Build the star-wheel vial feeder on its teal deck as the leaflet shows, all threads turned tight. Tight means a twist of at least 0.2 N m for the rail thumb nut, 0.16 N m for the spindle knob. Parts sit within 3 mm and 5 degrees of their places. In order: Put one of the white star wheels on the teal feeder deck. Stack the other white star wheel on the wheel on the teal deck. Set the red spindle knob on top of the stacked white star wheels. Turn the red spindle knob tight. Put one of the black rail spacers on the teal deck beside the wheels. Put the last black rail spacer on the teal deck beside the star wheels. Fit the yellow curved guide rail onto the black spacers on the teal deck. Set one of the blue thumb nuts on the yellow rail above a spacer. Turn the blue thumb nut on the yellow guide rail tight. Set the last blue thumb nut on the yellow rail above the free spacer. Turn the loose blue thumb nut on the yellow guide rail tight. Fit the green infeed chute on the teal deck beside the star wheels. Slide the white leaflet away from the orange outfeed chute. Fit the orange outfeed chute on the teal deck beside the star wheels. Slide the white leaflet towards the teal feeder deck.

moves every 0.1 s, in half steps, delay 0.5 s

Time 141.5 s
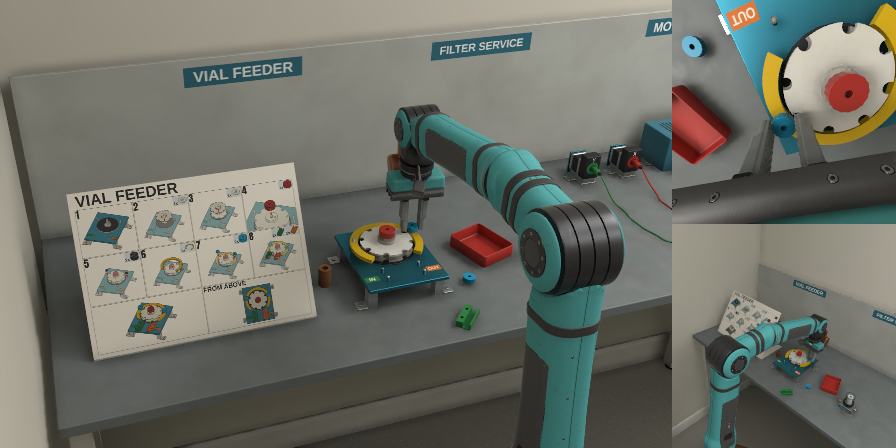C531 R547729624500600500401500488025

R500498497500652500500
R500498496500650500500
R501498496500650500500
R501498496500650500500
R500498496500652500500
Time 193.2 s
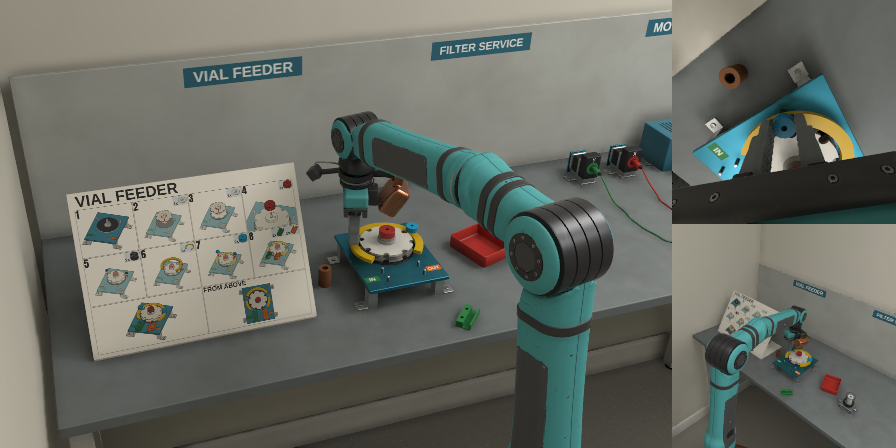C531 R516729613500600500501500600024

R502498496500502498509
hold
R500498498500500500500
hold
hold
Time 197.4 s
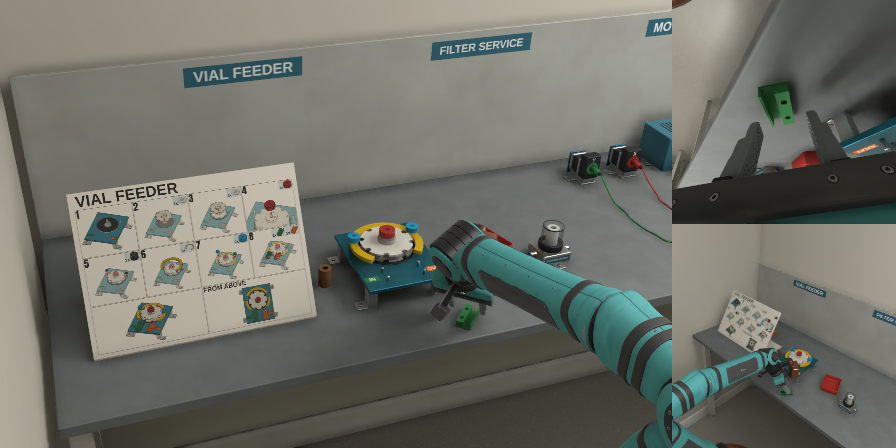C531 R572742574520586547408500539050

R502510499
R502512499
R502512499
R502512499
hold
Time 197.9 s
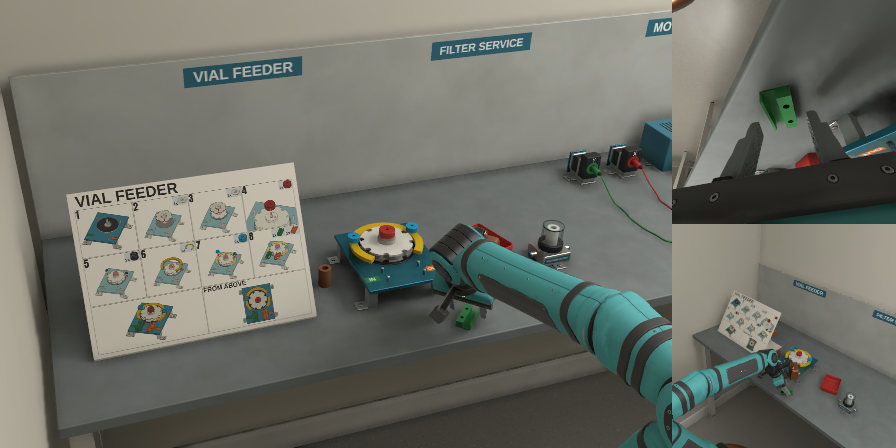C531 R573744574521586547409500542050

R502504499
hold
R500500500500500500469
hold
hold
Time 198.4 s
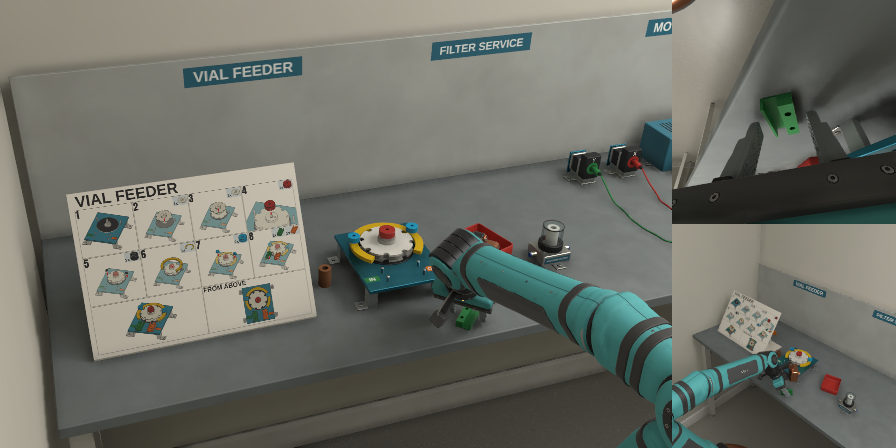C531 R573746574521586547409500542050

hold
hold
hold
R502482499
R500464500500496500500
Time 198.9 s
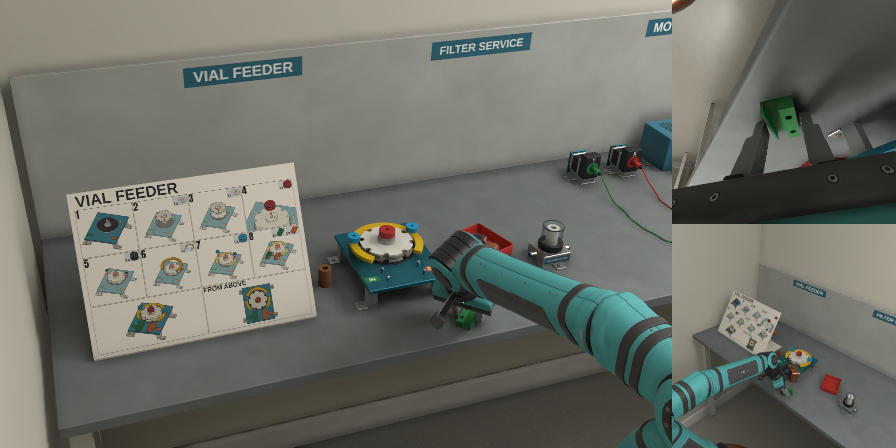C531 R573747574521586547409500542029

R486434504500486500500
R468414512500472500500
R436404528500454500500
R406408541500438500500
R380422551500428500500
R367436557500422502500
R364454556500426502500
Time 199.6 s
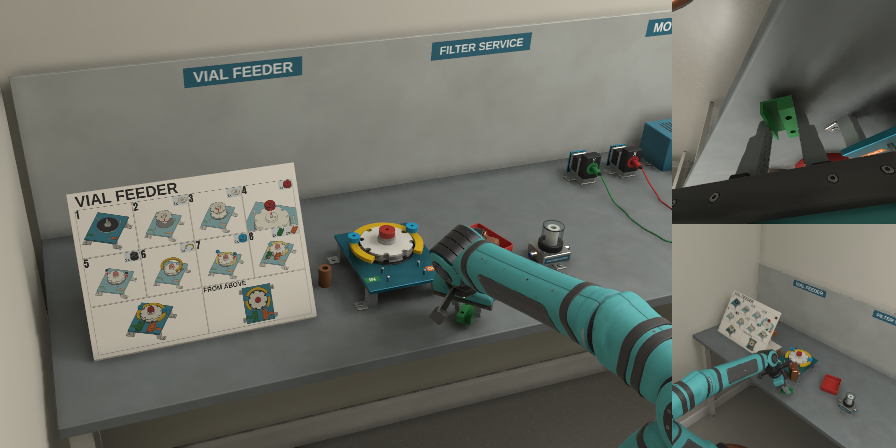C531 R573743574520586547408500540029

R369472555502432502500
R392498545502448502500
R419522532502460502500
R452538519
R477538507
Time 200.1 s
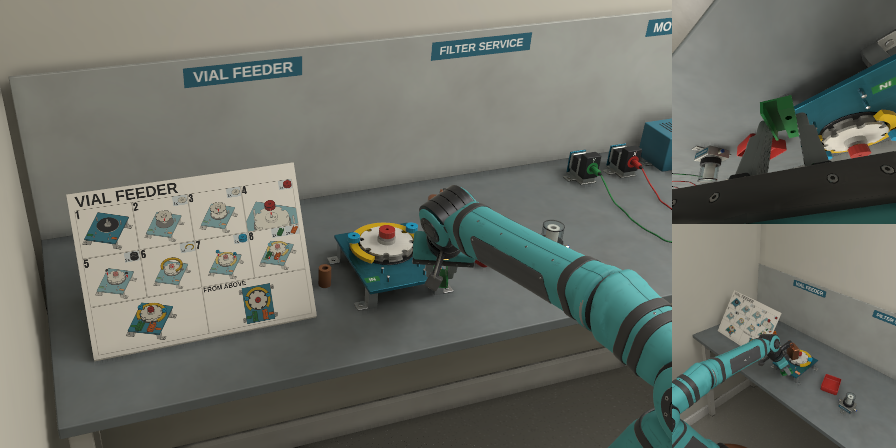C531 R555726582502586551400501502029

R493528502
hold
hold
hold
hold
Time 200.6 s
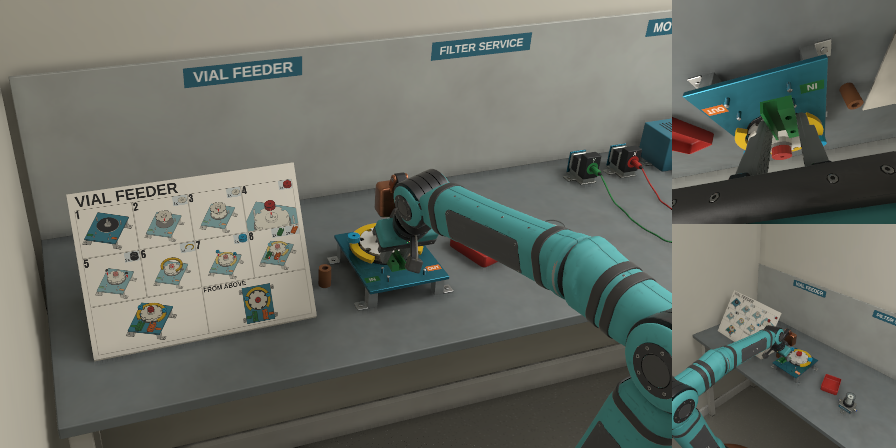C531 R534726590483586549406500467029

R501500498
R501504498
R501508498
R500510500
R500512500
R503512499
R503516499
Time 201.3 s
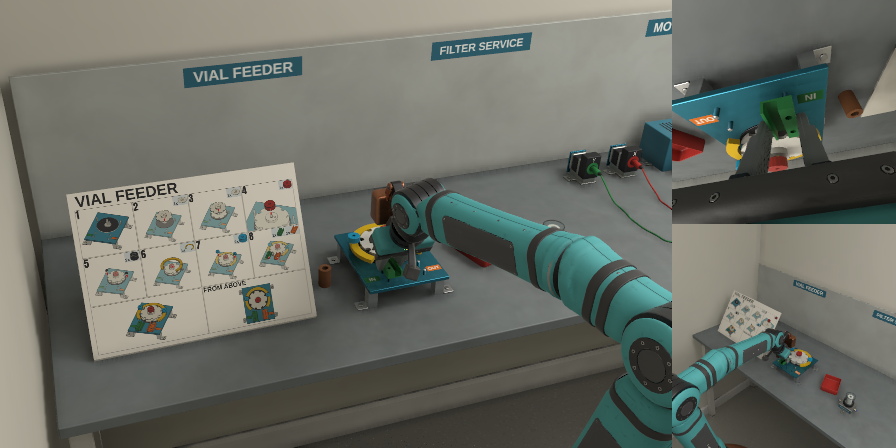C531 R533730591482586549406500466029

R503514499
R501512498
hold
hold
hold
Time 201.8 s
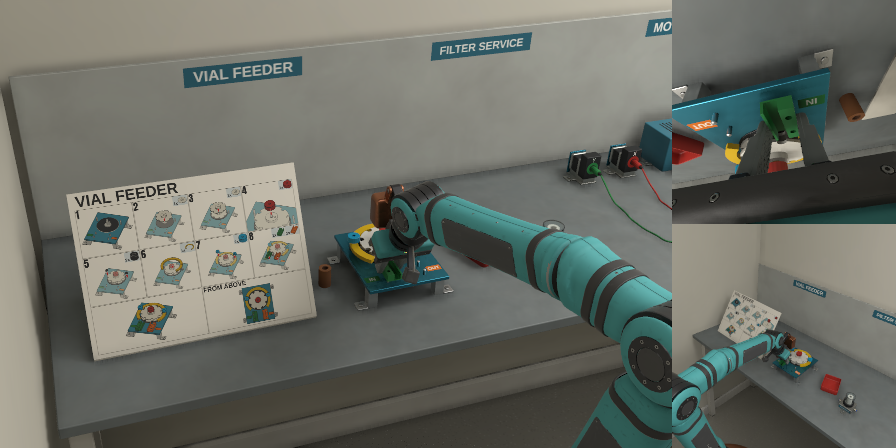C531 R533732591482586549406500466029

R500500500500498500510
R502500501500498500508
hold
hold
hold
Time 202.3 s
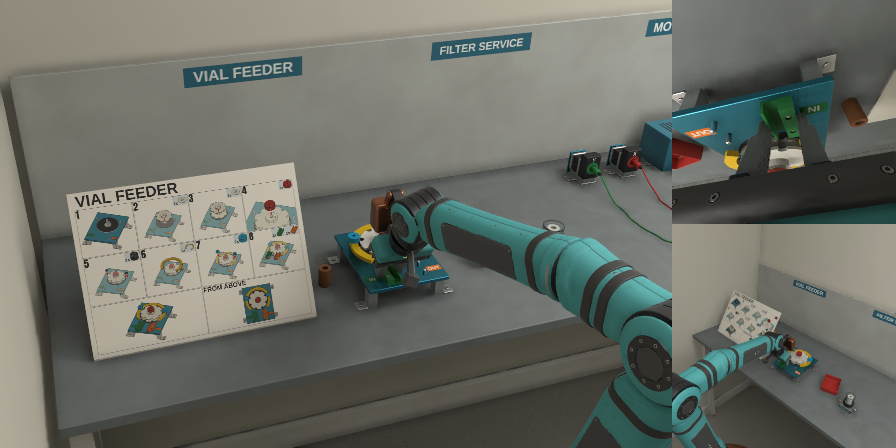C531 R533734591482586549406500466029

hold
R501480498
R501456498
R499420497498492499500
R496388499496484499503
R491358501494472498500
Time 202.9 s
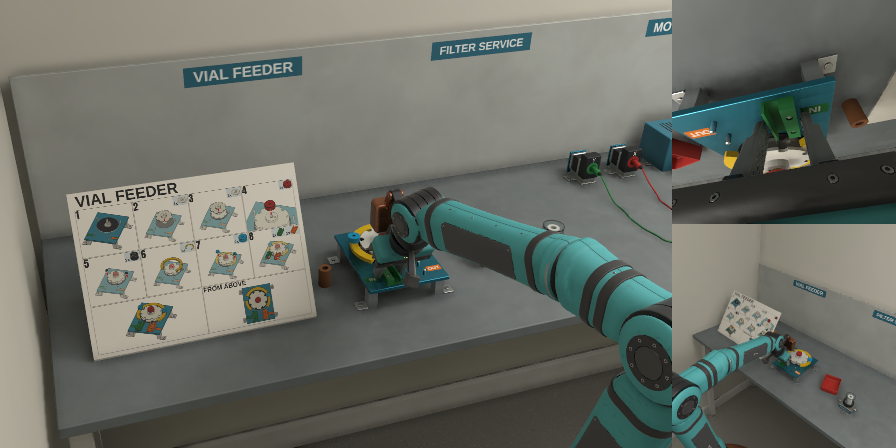C531 R533734591482586548406500465037

R485340505492462499500
R476332509490454498500
R467332517487448500500
R449340527484444500500
R431354542482440502500
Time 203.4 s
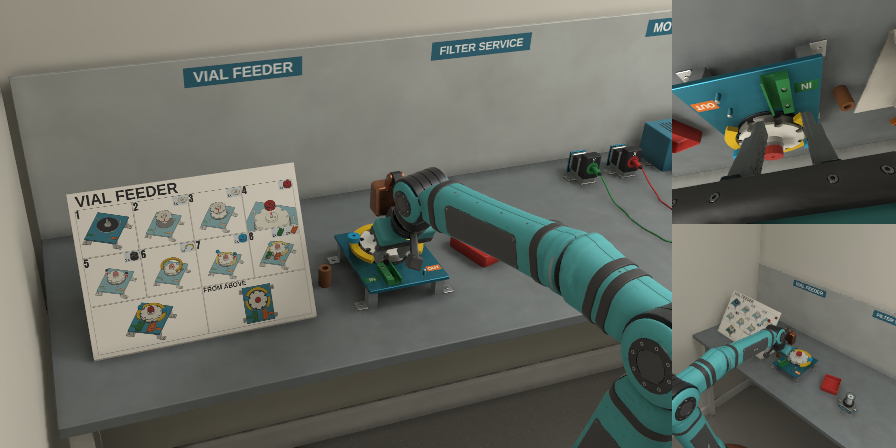C531 R533722591480586547408500461040

R407384561482438503500
R386418576479436505500
R367452582477436507500
R355476580474434509500
R344488563472436512500
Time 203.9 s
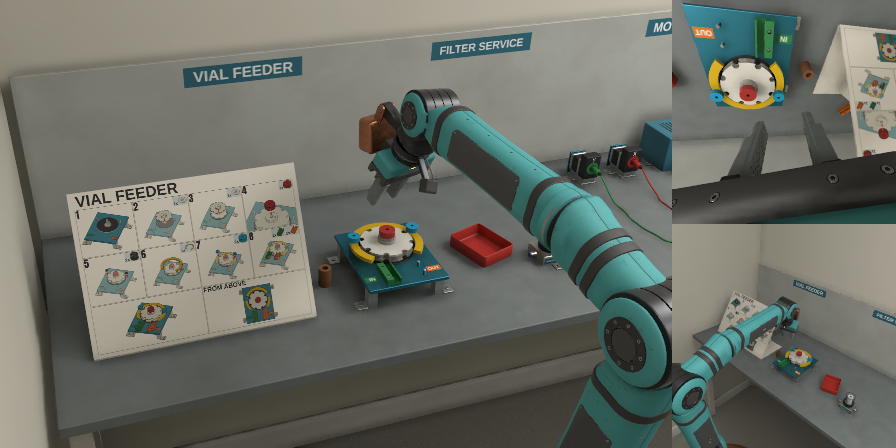C531 R527690594468590531425497434040

R334494540471436514500
R329494509472438515500
R327494480472442517500
R331492451471446518500
R335492428470450518500
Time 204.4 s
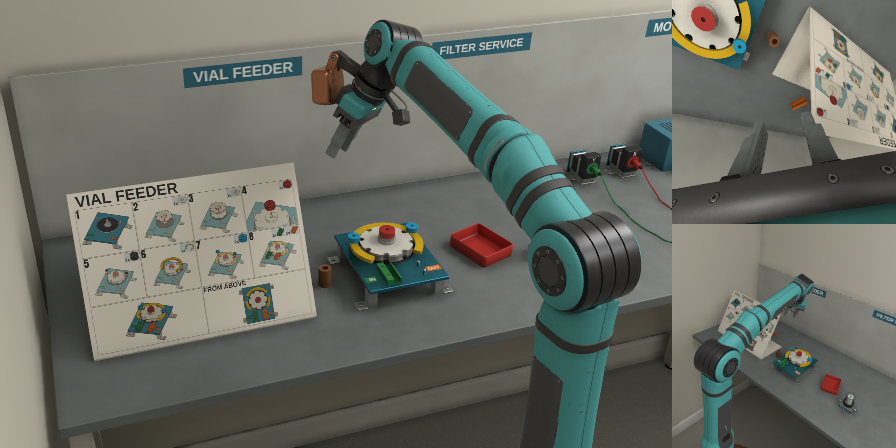C531 R503676608458591501460483410040

R343496415473454517500
R351502414475460515500
R372514422478468514500
R396524436482476511500
R429534454486484507500
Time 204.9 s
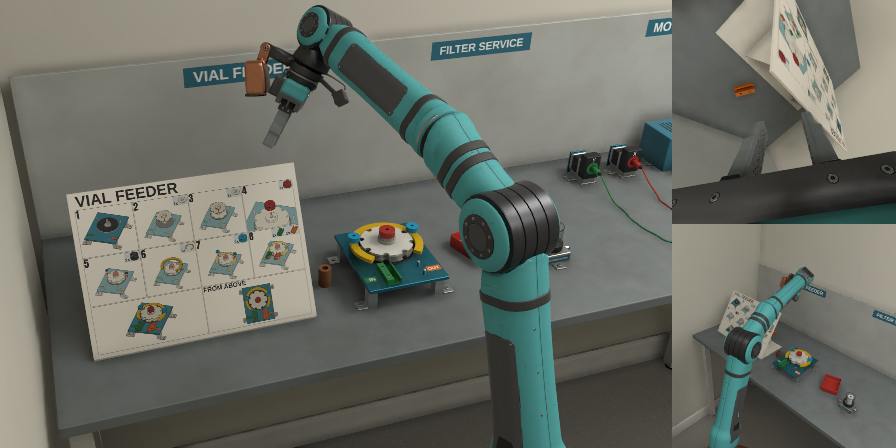C531 R471675608456584467500464407040

R457534471492490506500
R480526483
hold
hold
R499500497
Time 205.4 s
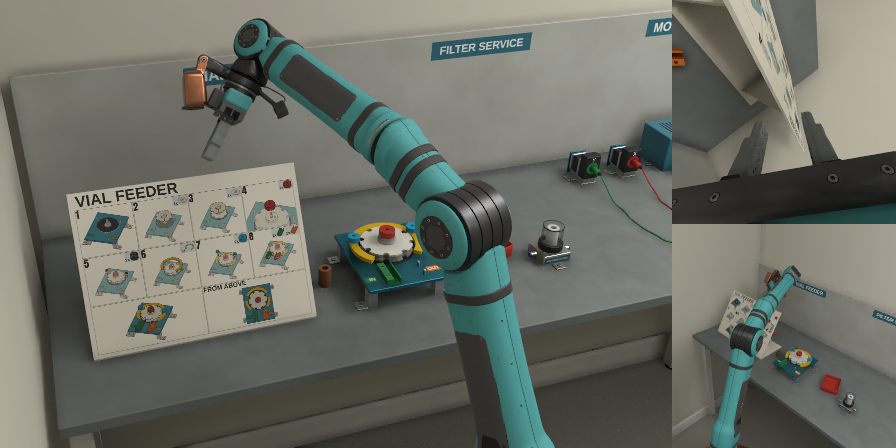C531 R445677594460573445526452416040

hold
hold
hold
hold
R501496496
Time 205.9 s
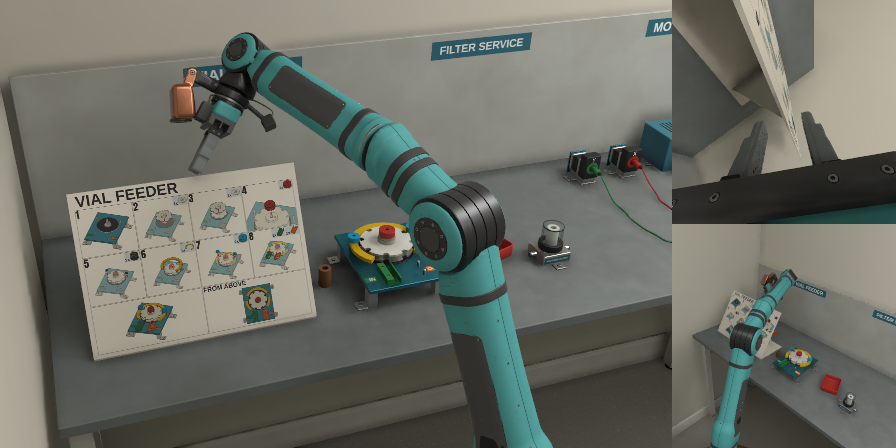C531 R441681591460571442530450418040

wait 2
R497504490500498500500
R491512484
R486524476
R481532470500498500500
R480534467
R482530470
R489518479
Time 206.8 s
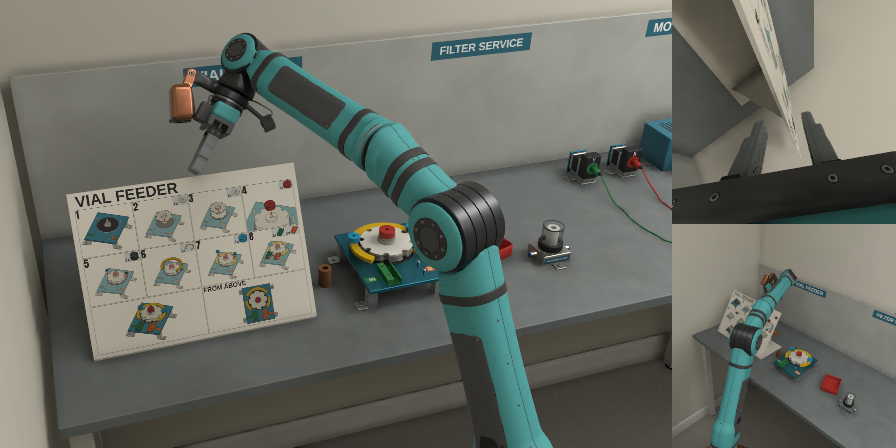C531 R440681591460571442530450419040

R496508488500500500500
hold
R501498496500500500460
hold
hold
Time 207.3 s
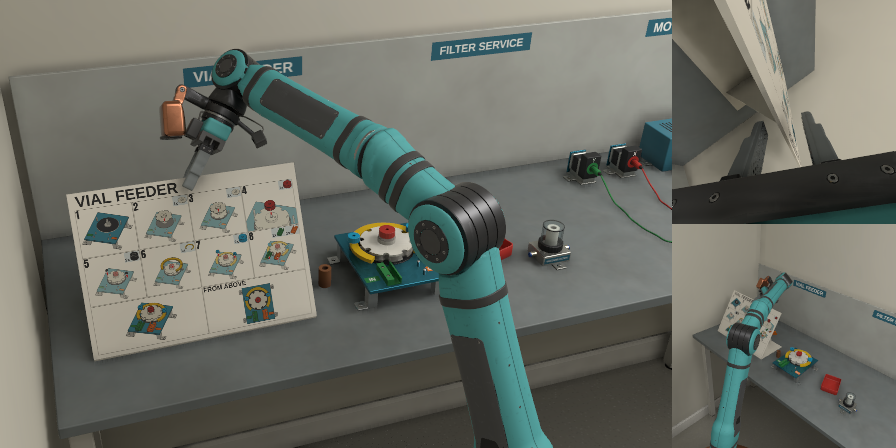C531 R437688586461571441531450419040

hold
hold
hold
R500490489
R498484478
